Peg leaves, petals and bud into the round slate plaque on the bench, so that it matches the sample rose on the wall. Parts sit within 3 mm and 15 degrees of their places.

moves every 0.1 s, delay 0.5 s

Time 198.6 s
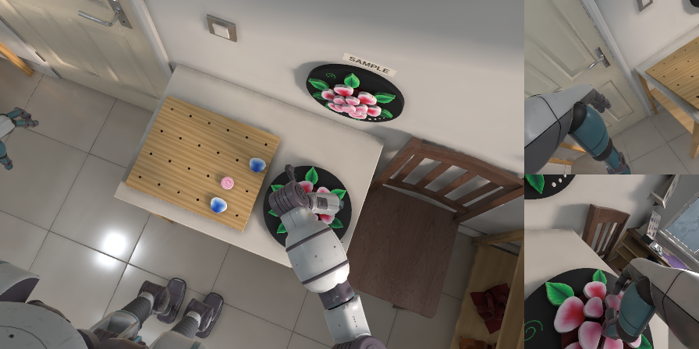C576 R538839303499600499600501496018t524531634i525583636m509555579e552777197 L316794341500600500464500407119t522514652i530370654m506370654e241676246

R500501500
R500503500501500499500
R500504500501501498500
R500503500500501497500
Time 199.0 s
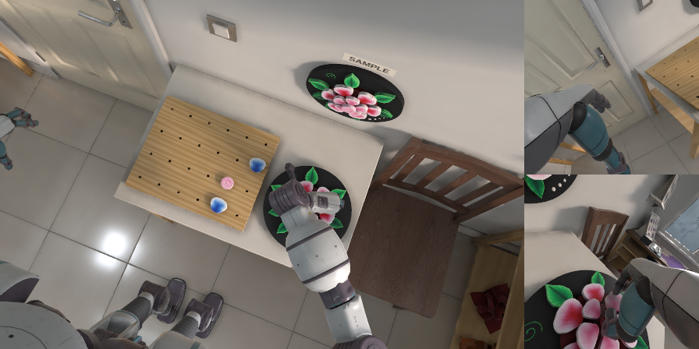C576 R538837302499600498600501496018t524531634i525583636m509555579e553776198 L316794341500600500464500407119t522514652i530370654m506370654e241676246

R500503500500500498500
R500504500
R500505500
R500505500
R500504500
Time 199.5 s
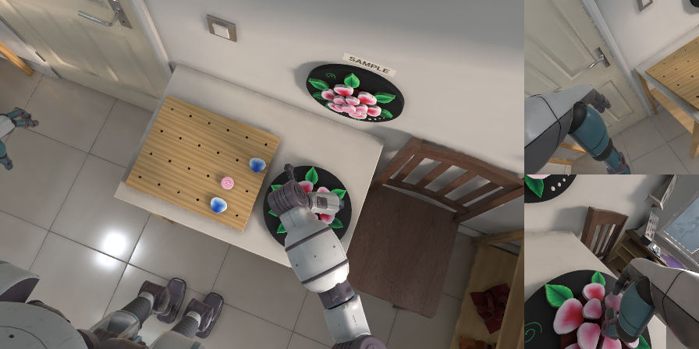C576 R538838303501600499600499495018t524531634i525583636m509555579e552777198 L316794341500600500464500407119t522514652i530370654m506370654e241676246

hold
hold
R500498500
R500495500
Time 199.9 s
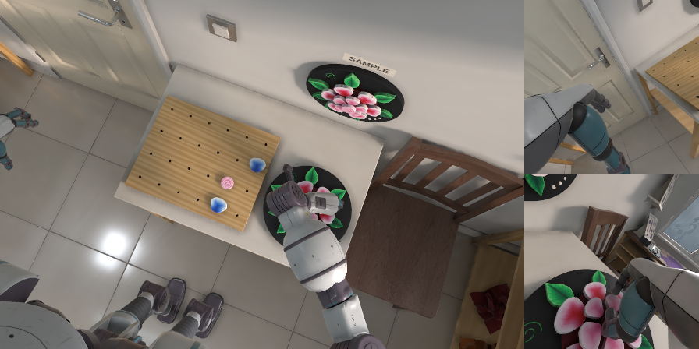C576 R538840303502600499600498495018t524531634i525583636m509555579e552778198 L316794341500600500464500407119t522514652i530370654m506370654e241676246

R500492500
R500491500
R500494500
hold
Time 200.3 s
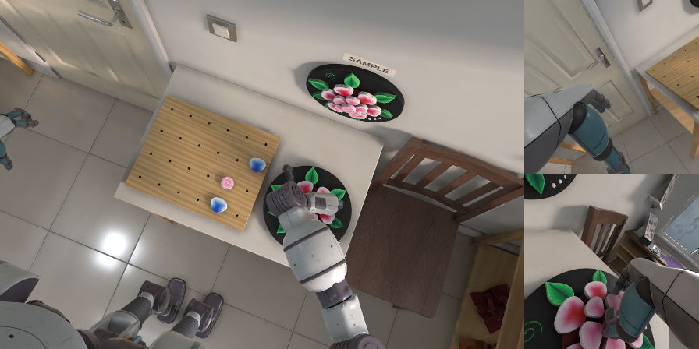C576 R538840303502600499600498495017t524531634i525583636m509555579e551778198 L315794341500600500464500407119t522514652i530370654m506370654e241676246

hold
hold
R500501500
R500502500
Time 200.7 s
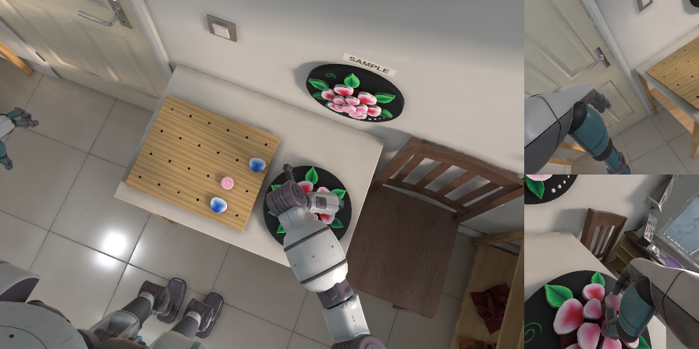C576 R538837303502600499600498495017t524531634i525583636m509555579e552777198 L316794341500600500464500407119t522514652i530370654m506370654e241676246

R500503500501500499500
R500503500
R500504499
R500504500
R500505500
R500505500
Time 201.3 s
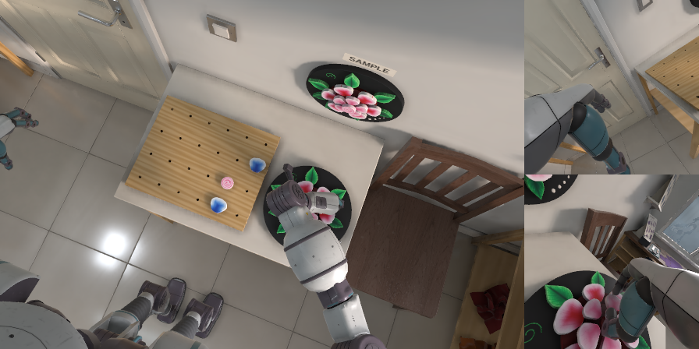C576 R538837303502600499600498495017t524531634i525583636m509555579e552777198 L316794341500600500464500407119t522514652i530370654m506370654e241676246

hold
hold
R500497500
R500494500
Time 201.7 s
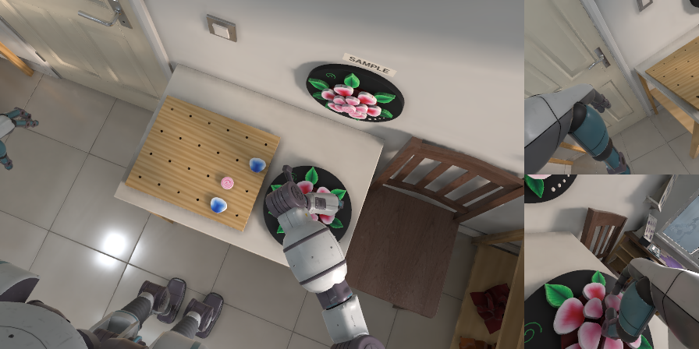C576 R538839302503600500600497495017t524531634i525583636m509555579e551778198 L316794341500600500464500407119t522514652i530370654m506370654e241676246

R501492500
R500492500e504494502
R500494500e503495502
hold
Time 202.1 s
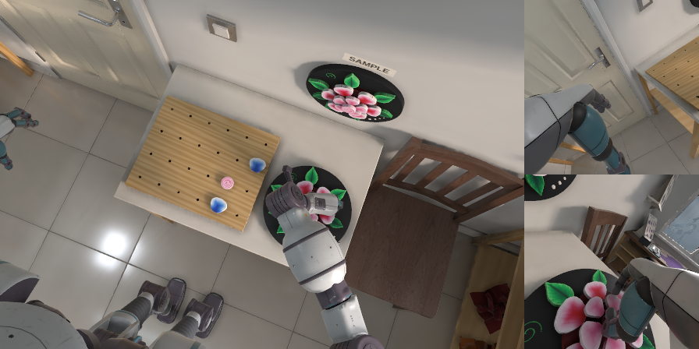C576 R538840303503600500600497495017t524531634i525583636m509555579e551778197 L316794341500600500464500407119t522514652i530370654m506370654e241676246

hold
hold
hold
R500501500
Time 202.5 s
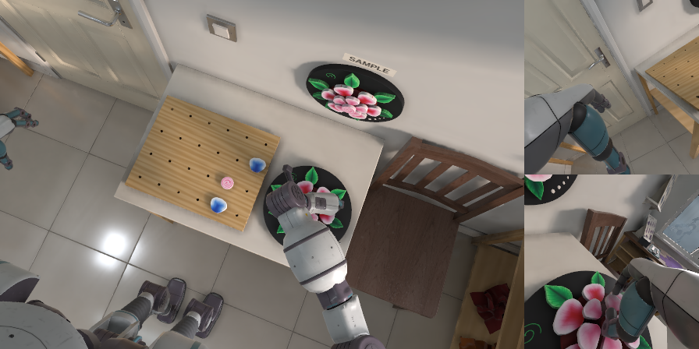C576 R538837302503600500600497495017t524531634i525583636m509555579e552777198 L316794341500600500464500407119t522514652i530370654m506370654e241676246

R499503500
R499504500t501507498i501491496
R500504500
R500504500
R500504500
R500505500
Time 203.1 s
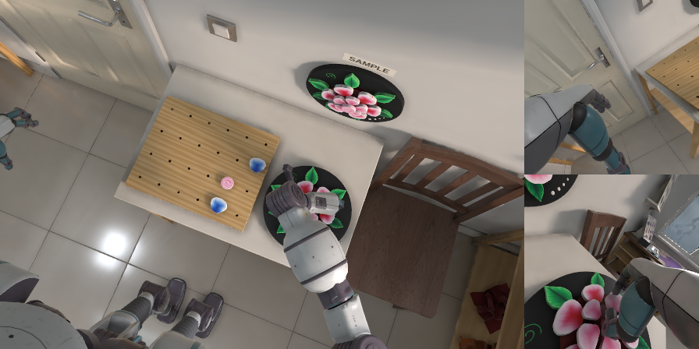C576 R538837303503600500600497495017t524531634i525583636m509555579e552776198 L316794341500600500464500407119t522514652i530370654m506370654e241676246

R500505500
hold
hold
Rt501505498i501494497
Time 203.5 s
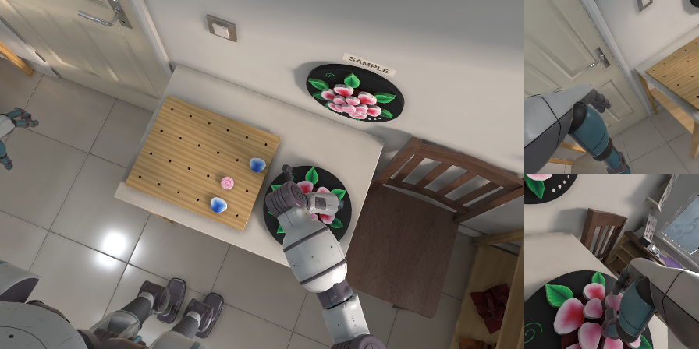C576 R538839303503600500600497495018t524531634i525583636m509555579e552777198 L316794341500600500464500407119t522514652i530370654m506370654e241676246

Rt500502499i500498499
R500500500t500499500i500501500
hold
Rt500498500i500501500
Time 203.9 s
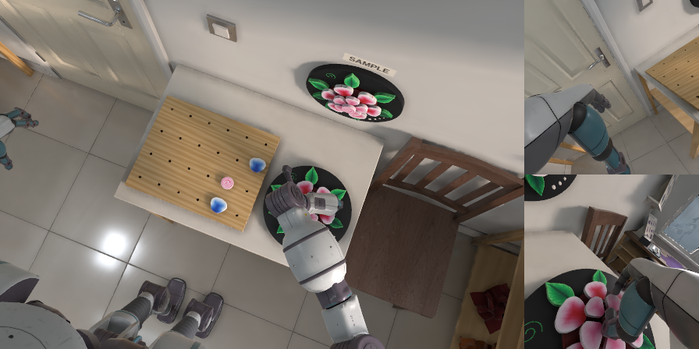C576 R538840303503600500600497495018t524531634i525583636m509555579e551778198 L316794341500600500464500407119t522514652i530370654m506370654e241676246

Rt500498500i500502500
Rt500496501i500504500
Rt500495500i499506500m500499504
Ri499505499m500499508
Rt500497499m500498509
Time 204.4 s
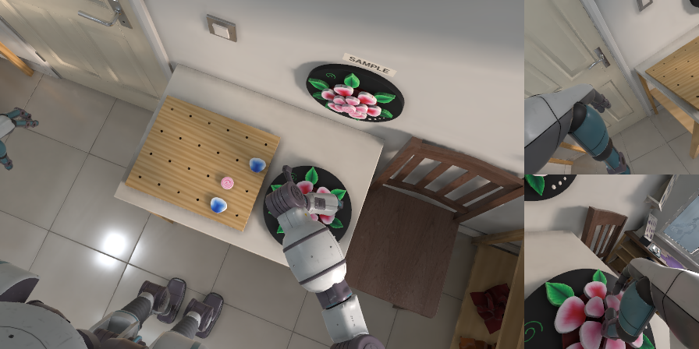C576 R538840303503600500600497495019t524530634i525584636m509555579e551778198 L316794341500600500464500407119t522514652i530370654m506370654e241676246

R499499500500499500500m500500508
R497495501500496500500t500500499m500500506
R493491502501492500500t500502500i500499500
R481491505500479500500m500501502
R467494509500466500500e511484491
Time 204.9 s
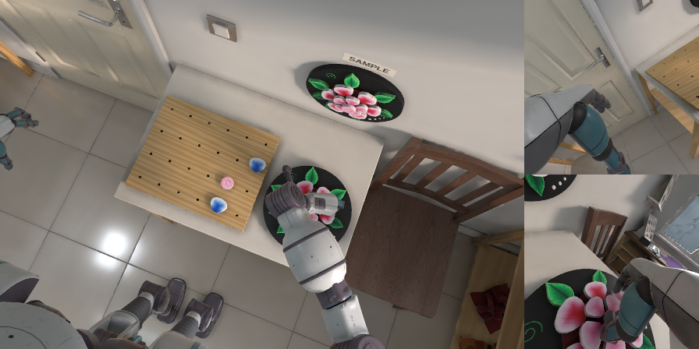C576 R538840303503600500600497495026t524525634i525589636m509554583e551778198 L316794341500600500464500407119t522514652i530370654m506370654e241676246

R459496511500457500500e513480489
R455498512500452500500m500500501e513480487
R454499513500450501500e512480488
R453500513500449501500e511480492
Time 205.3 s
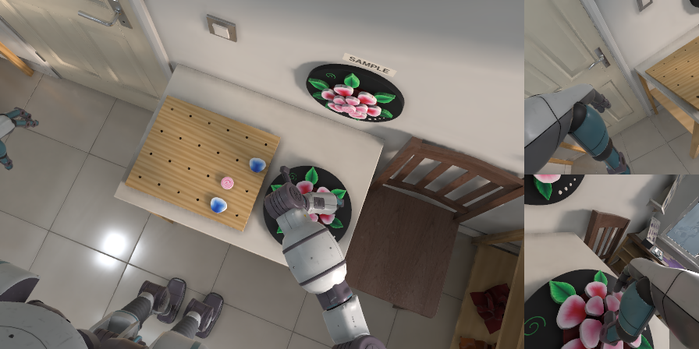C576 R537838303503600500600497501027t524525633i525590635m509554592e552776197 L316794342500600500464500407119t522514652i530370654m506370654e241676246

R454499513500449502500e510481497
R453500512500450502500e509483503
R454500513500451502500e508484512
R456499513500452502500e506484521
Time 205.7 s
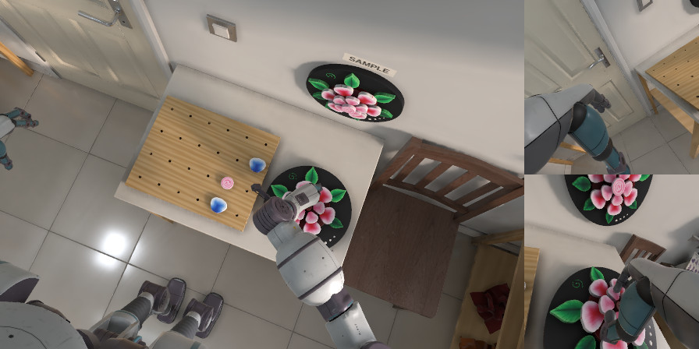C576 R520836307503600501582497557025t524526633i525590635m509555592e557770194 L315794341500600500464500407119t522514652i530370654m506370654e241676246

R459499513500455502500e504485528
R461499512500458502500
R463500511499460502500
R464502511499461501500
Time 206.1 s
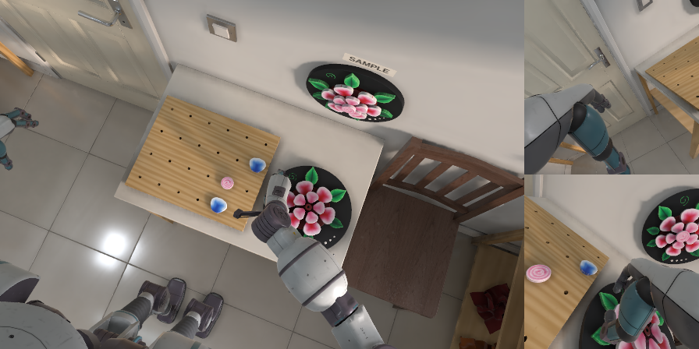C576 R503837312503600500530499595025t524526633i525589635m509554593e561763194 L316794341500600500464500407119t522514652i530370654m506370654e241676246

R464503512499462501500
R467506511499465501500
R472508509499470501500
R481510506499481500500
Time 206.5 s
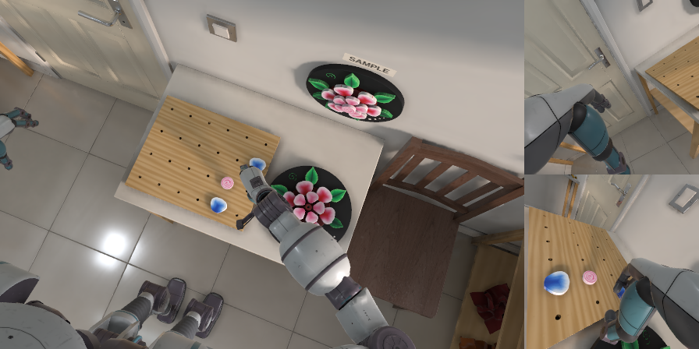C576 R482837317502600501456500590025t524526633i525589635m509554593e562757206 L316794341500600500464500407119t522514652i530370654m506370654e240676246

R490510503499491500500
R497506500
R500502500500499501500
hold
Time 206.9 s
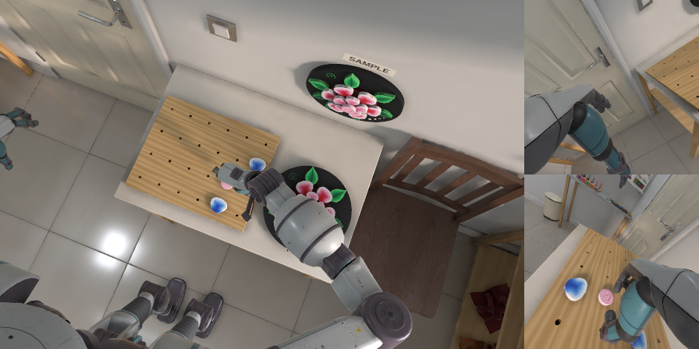C576 R467838321501600501415500553025t524526633i525589635m509554593e559755225 L316794341500600500464500407119t522514652i530370654m506370654e240676246

hold
R500505500499500500500
R500509500498501500500
R500510500
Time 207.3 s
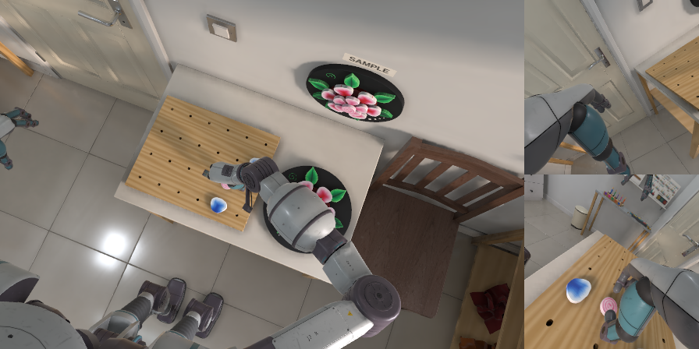C576 R462842323501600500407500536025t524526633i525589635m509554593e555757232 L316794342500600500464500407119t522514652i530370654m506370654e240676246

R500508501
R500506500
R500503500
R500501500
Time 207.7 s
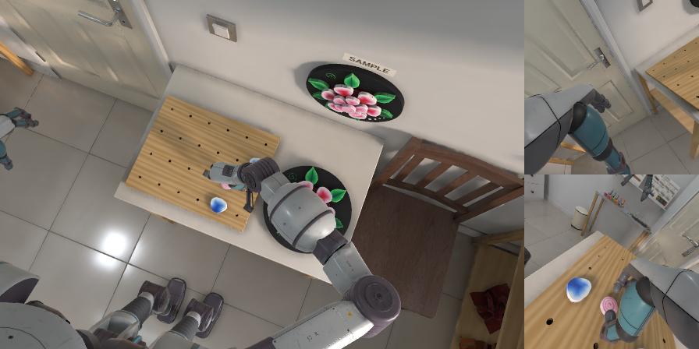C576 R462843323500600500406500535025t524526633i525589635m509554593e555758232 L316794341500600500464500407119t522514652i530370654m506370654e240676246

hold
hold
Rt500504500i500496500
Rt500505500i501495500
